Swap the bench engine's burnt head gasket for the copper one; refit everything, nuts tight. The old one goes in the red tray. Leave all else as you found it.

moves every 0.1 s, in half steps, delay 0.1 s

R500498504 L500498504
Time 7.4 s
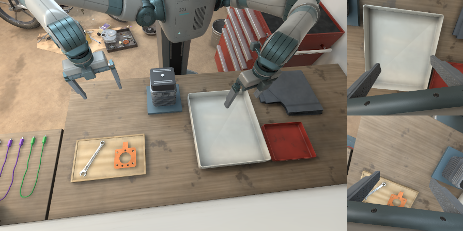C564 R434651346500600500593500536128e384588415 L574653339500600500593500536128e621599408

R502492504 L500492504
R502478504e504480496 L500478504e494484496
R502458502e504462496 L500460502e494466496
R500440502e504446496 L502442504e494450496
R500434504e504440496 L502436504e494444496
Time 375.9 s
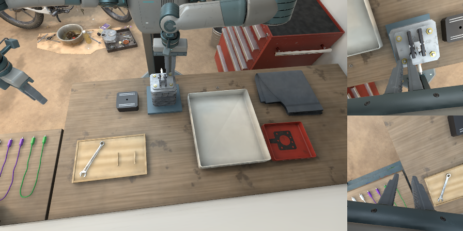C564 R374653337500600500591500459033e337596413 L501663381500600500400500499012e586586388

L508502499500610500500
L510502499500624500500e507534491
L510502497500628500500
L508502495498630500500
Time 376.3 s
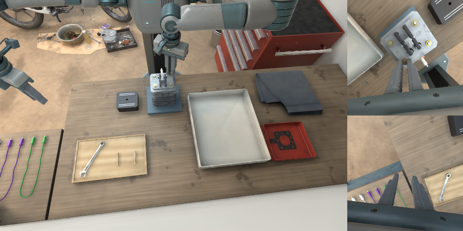C564 R374653337500600500591500459033e337596413 L502663381500600500412500548012e587591387

L508502495498630500500
L506502494500630500500
L504502494500630500500
L502502494500630500500e495532490
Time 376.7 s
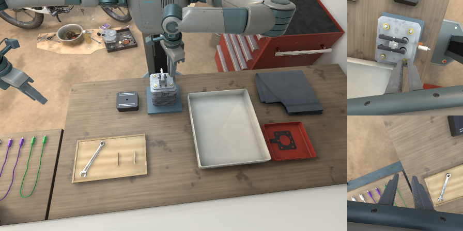C564 R374653337500600500591500459033e337596413 L503663380500600500465500594012e588596386

L502502494498630500500
L500502494498624500500
L500502496498590500500
hold
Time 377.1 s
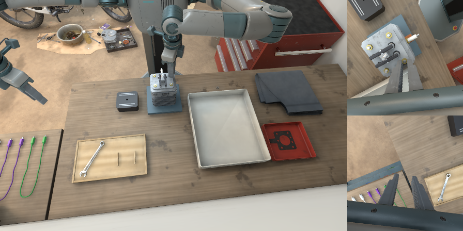C564 R374653337500600500591500459033e337596413 L503663378500600500535500594012e588601384

L502502500500520500500
L502502502
hold
hold
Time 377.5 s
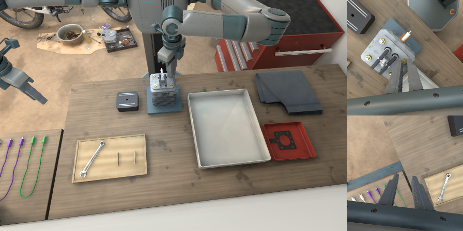C564 R374653337500600500591500459033e337596413 L503663378500600500554500584012e587602384

L502500506500454500510
L505500508500408500506
L505500510500370500500e501470508
L503498512500356500500e501462510
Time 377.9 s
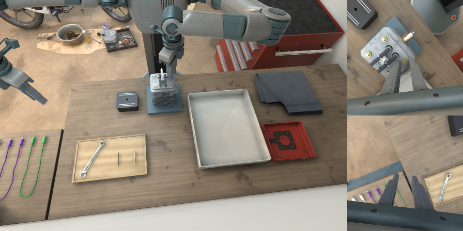C564 R374653337500600500591500459033e337596413 L503663378500600500538500593018e587602384

L501498512500352500500
L499498512500350500500
L497498510500350500500
L495498510500350500500
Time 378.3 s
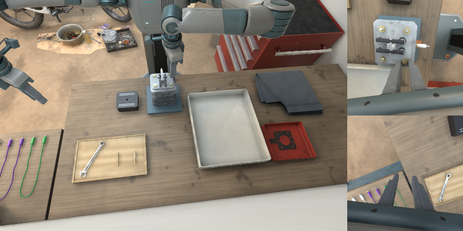C564 R374653337500600500591500459033e337596413 L503663380500600500469500595018e588595386

L495498508498350500500e489458509
L492498507500358500500e489458509
L496498504500396500500
L498498504500450500482
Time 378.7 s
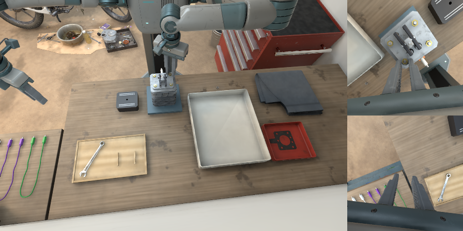C564 R374653337500600500591500459033e337596413 L502663381500600500405500531018e586589387

L504498502500524500500
L508498501500584500500
L510498499500626500500
L510498497500642500500e509542489
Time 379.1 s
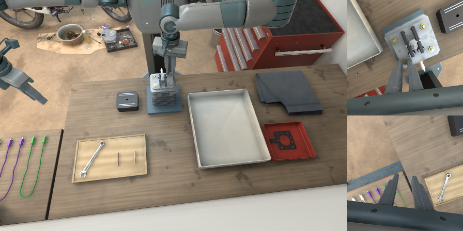C564 R374653337500600500591500459033e337596413 L502663381500600500402500518012e586588387

L510498495500648500500e509538491
L508498493500648500500
L506498494500650500500
L503498492500650500500
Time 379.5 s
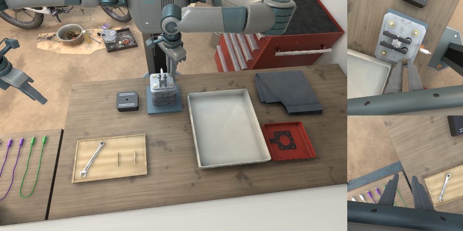C564 R374653337500600500591500459033e337596413 L503663380500600500452500588012e587595386

L501498492500650500500
L499498492500642500500e497534490
L500498496500602502500
L502498498500550500510
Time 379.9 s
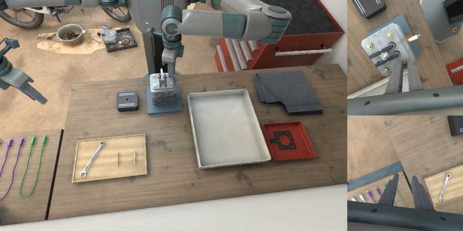C564 R374653337500600500591500459033e337596413 L503663378500600500532500595012e587601384

L502498504498476500506
L505500508498416500500
L503500512500376500500
L503500512500358502500e503466510
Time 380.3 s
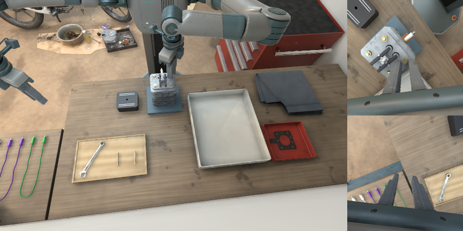C564 R374653337500600500591500459033e337596413 L503663378500600500537500593018e587601384

L501498512500352502500
L499498512500350500500
L497498512500350500500
L495498510500350500500
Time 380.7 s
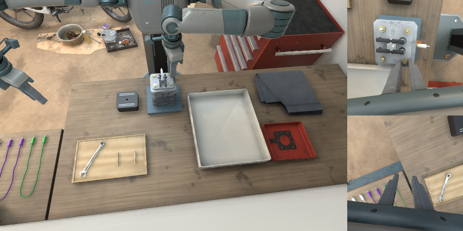C564 R374653337500600500591500459033e337596413 L503663380500600500459500591018e588595386

L494498506498350500500e491458509
L492498507500358500500
L496498504500396500500
L498498504500450500482
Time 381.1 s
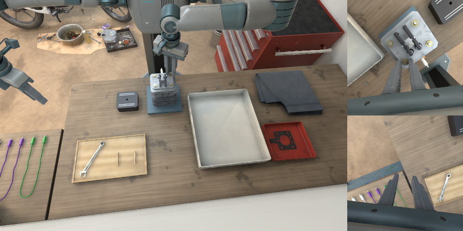C564 R374653337500600500591500459033e337596413 L502663381500600500408500540018e586589387

L504498502500524500500
L508498501500586500500
L510498499500626500500e509538491
L510498497500642500500e509540491
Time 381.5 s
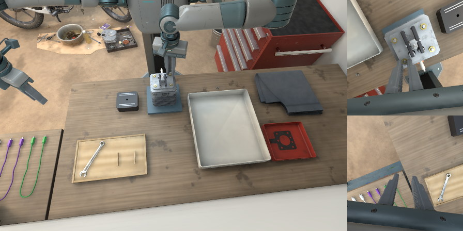C564 R373653337500600500591500459033e337596413 L502663381500600500403500526012e586589387

L510498495500646500500e509540491
L508498493500648500500e507540491
L506498494500650500500e507538491
L503498492500650500500
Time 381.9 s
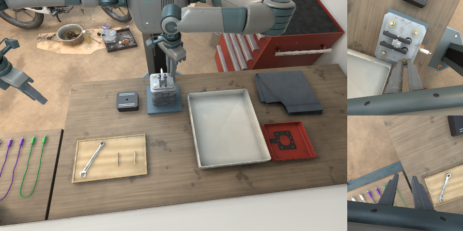C564 R374653337500600500591500459033e337596413 L503663380500600500452500588012e587595386

L501498492500650500500
L499498492500642500500
L500498496500604500500
hold
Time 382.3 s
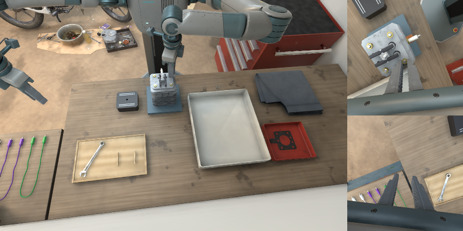C564 R374653337500600500591500459033e337596413 L503663378500600500532500595012e587601384

hold
hold
L502498502500502500500
hold
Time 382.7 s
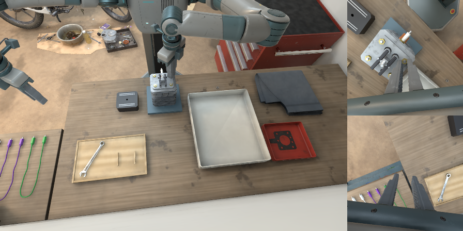C564 R374653337500600500591500459033e337596413 L503663378500600500555500584012e587603384

hold
hold
L504498504500454500510
L505498508500406500506e502476506
L505498512500370500500e501468508
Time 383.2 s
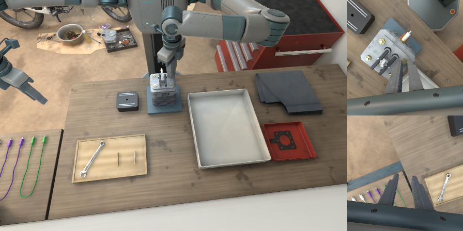C564 R374653337500600500591500459033e337596413 L503663378500600500551500586022e587603384

L503498514500356500500e501462510
L501498512500352500500
L499498512500350500500
L497498510500350500500
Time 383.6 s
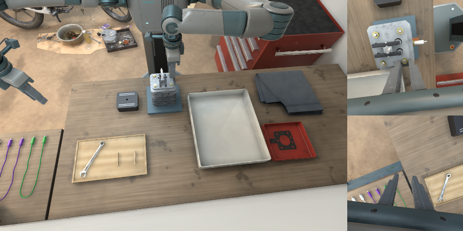C564 R374653337500600500591500459033e337596413 L503663379500600500479500598018e588597385

L495500510500350500500
L492498507498350500500e490462507
L492498507498358500500e489458509
L496498504498396500500
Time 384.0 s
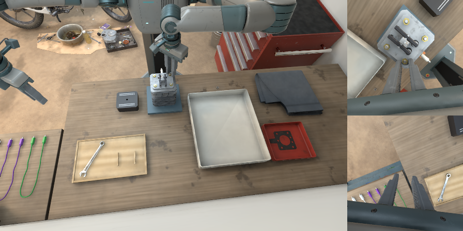C564 R374653337500600500591500459033e337596413 L502663380500600500419500558018e586591386

L498498504500450502482
L504498502500524502500
L508498501500586500500
L510498499500626500500
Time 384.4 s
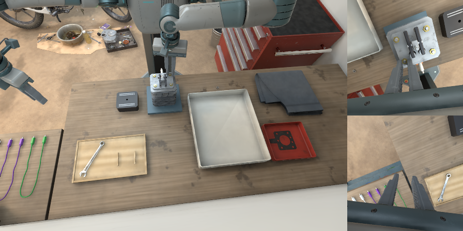C564 R373653337500600500591500459033e337596413 L501663381500600500401500513012e586588387

L510498497500642500500e507540489
L510498495500646500500e509538491
L508498493500648500500e507536491
L506498494500650500500
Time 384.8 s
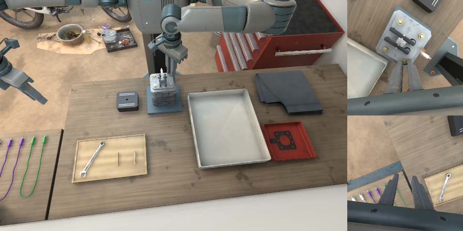C564 R374653337500600500591500459033e337596413 L503663380500600500435500576012e587594386

L503498492500650500500
L501498492500650500500
L499498492500642500500
L500498496500604500500
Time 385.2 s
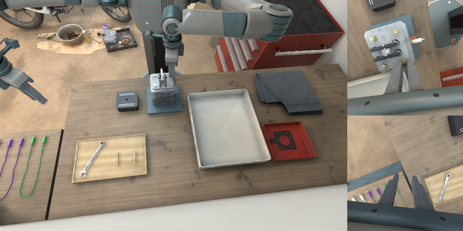C564 R374653337500600500591500459033e337596413 L503663379500600500512500599012e588600384

L500498498500550500510
L502498504498476500506e500490502
L505498508498416500500
L505498512500376500500
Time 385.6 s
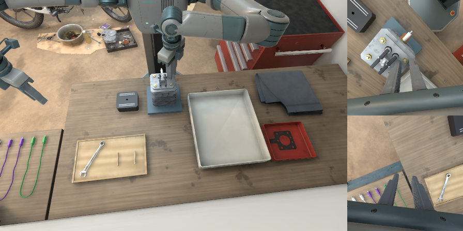C564 R374653337500600500591500459033e337596413 L503663378500600500552500586020e587603384

L503500514500358502500e503468510
L501500512500352502500e501464510
L499498512500350500500
L497498510500350500500
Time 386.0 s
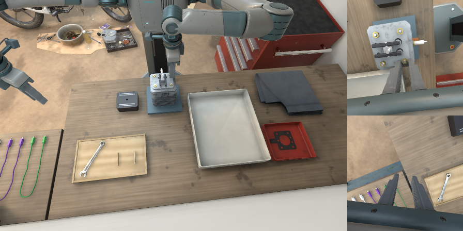C564 R374653337500600500591500459033e337596413 L503663379500600500479500598018e588597385

L495498510500350500500
L494498506498350500500
L492498507500358500500e491460509
L496498504500396500500
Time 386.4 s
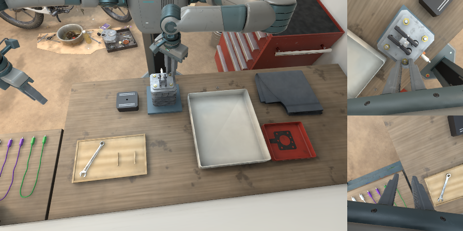C564 R374653337500600500591500459033e337596413 L502663381500600500413500549018e587591386

L498498504500450500482
L502498502500524500500
L508498501500584500500
L510498499500624500500
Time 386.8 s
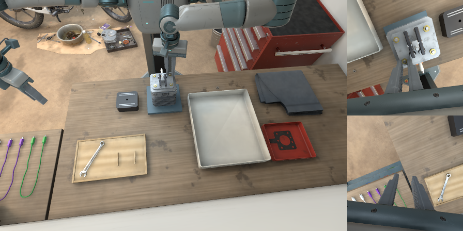C564 R373653337500600500591500459033e337596413 L501663381500600500401500513012e586588387

L510498497500642502500
L510498495500648502500e509542491
L508498493500650500500e507538491
L506498494500650500500e503534492
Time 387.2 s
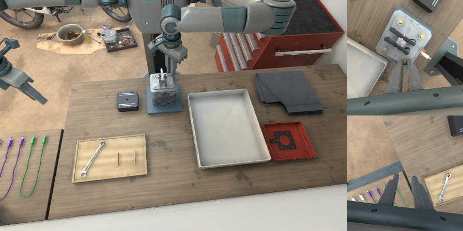C564 R374653337500600500591500459033e337596413 L503663380500600500435500576012e587594386

L503498492500650500500
L501498492500650500500
L499498492500642500500
L500498496500602500500
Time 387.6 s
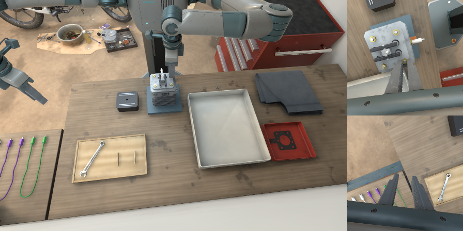C564 R374653337500600500591500459033e337596413 L503663379500600500513500599012e587600384

L502498498500558500500
L502498500
hold
hold
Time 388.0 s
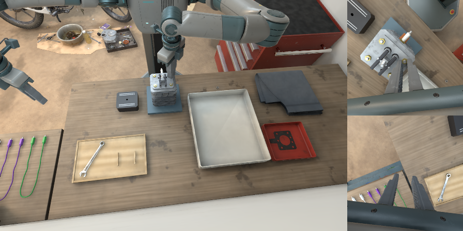C564 R373653337500600500591500459033e337596413 L503663378500600500555500584012e587603383

hold
L504498504498452500510
L505498508498406500506e502476506
L505498512498368500500e505464510
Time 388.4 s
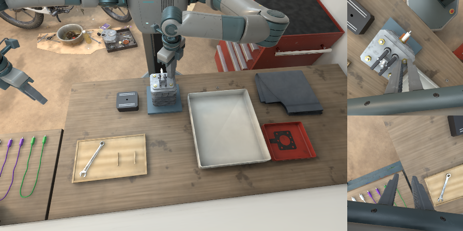C564 R374653337500600500591500459033e337596413 L503663378500600500552500586020e587603383

L503498514500356502500e503464510
L499500514500352502500e503464510
L499498512500350502500
L497498510500350500500
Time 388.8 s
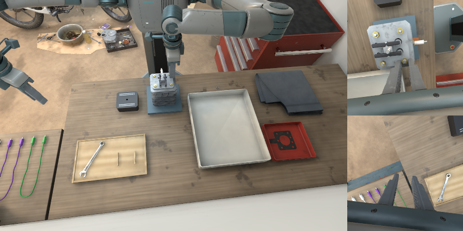C564 R374653337500600500591500459033e337596413 L503663379500600500479500598018e588597385

L495498508500350500500
L492498507500350500500
L492498507500358500500e488464507
L496498506500396500500e492472507
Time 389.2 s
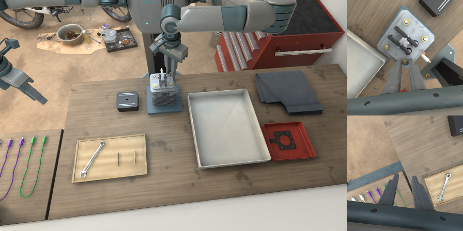C564 R374653337500600500591500459033e337596413 L502663381500600500413500549018e587592386

L500498504500450500482
L504498502500524500500
L508500499500584500500
L510500499500626500500
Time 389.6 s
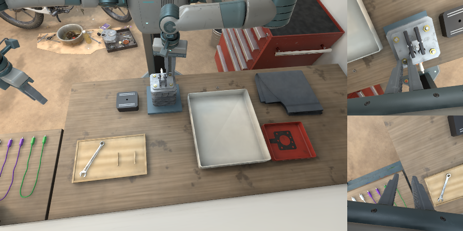C564 R374653337500600500591500459033e337596413 L501663381500600500401500513012e586588387

L510500497500642500500e511538491
L510500495500648500500
L508500493500648500500
L506500494500650500500
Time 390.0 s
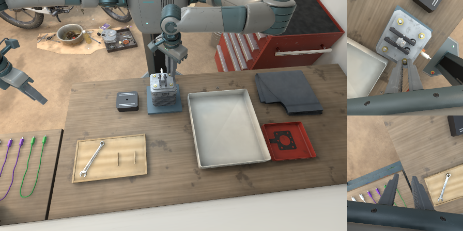C564 R374653337500600500591500459033e337596413 L502663380500600500427500569012e587594386

L503500492500650500500
L501500492500650500500e497536490
L499500492500642500500
L500498496500604500500
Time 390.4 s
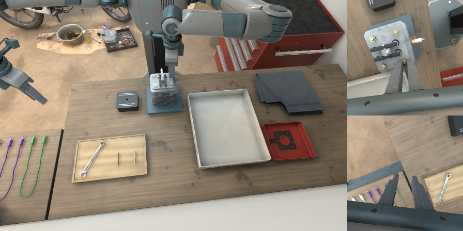C564 R374653337500600500591500459033e337596413 L503663379500600500513500599012e587601384

L500498498500550500510
L502498504500476500506
L505498508500416500500
L505498512500376500500e505472508
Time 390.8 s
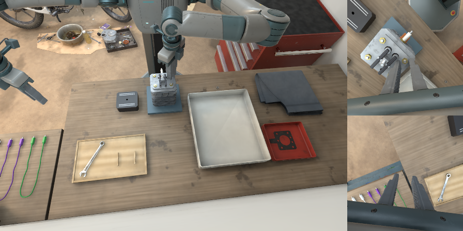C564 R374653337500600500591500459033e337596413 L503663378500600500552500585022e587603384

L503498514500358500500e505464510
L501500512500352500500
L499498512500350500500
L497498510500350500500
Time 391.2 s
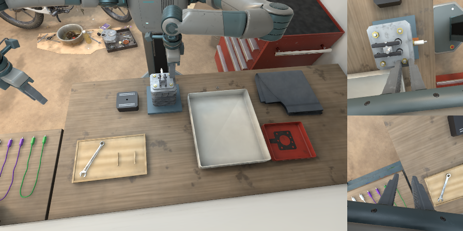C564 R374653337500600500591500459033e337596413 L503663379500600500479500598018e588598385

L495498508498350500500
L493498509498350500500e491458509
L492498507498358500500
L496498506500396502500
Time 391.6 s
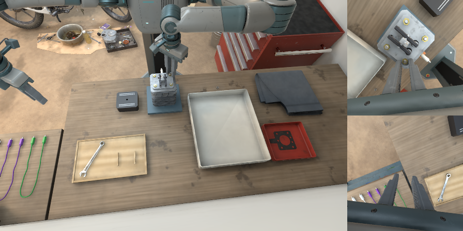C564 R374653337500600500591500459033e337596413 L502663381500600500413500549018e586592386

L498498504500450502482
L504498502500524500500
L508500499500584500500
L510500497500624500500
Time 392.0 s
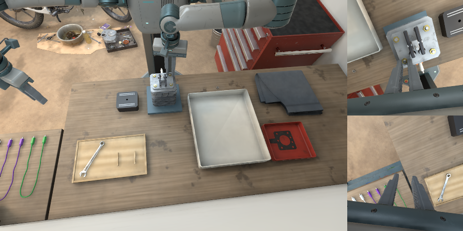C564 R374653337500600500591500459033e337596413 L501663381500600500400500510012e586588387

L510500495500642500500e509538491
L508500495500648500500
L508500493500650500500
L505500492500650500500
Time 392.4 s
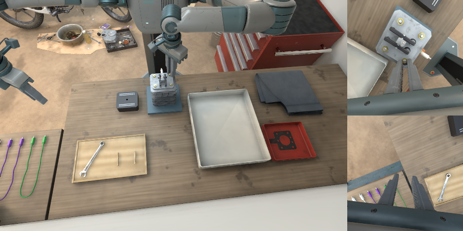C564 R374653337500600500591500459033e337596413 L503663380500600500435500576012e587594386

L503500492500650500500
L501500492500650500500
L499500492500642500500e495532490
L500500496500602500500
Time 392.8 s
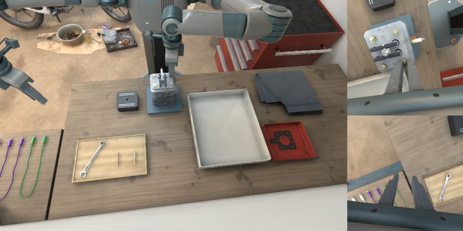C564 R374653337500600500591500459033e337596413 L503663379500600500513500599012e587601384

L500500498500558500500
hold
hold
hold
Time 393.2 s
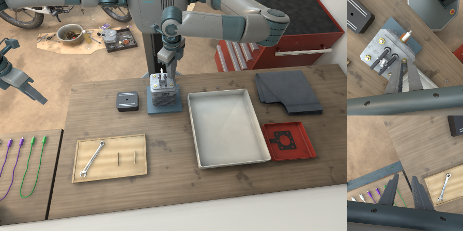C564 R374653337500600500591500459033e337596413 L503663378500600500554500584012e587603383

hold
L502500506500454500510
L505500508498406500506
L503498512498370500500
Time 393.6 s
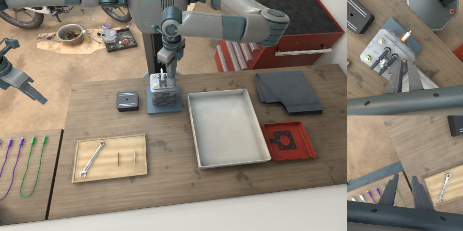C564 R374653337500600500591500459033e337596413 L503664378500600500551500586022e587603383

L503496512498356500500e505466510
L501498514500352502500e501464510
L499498512500350502500
L497498510500350502500
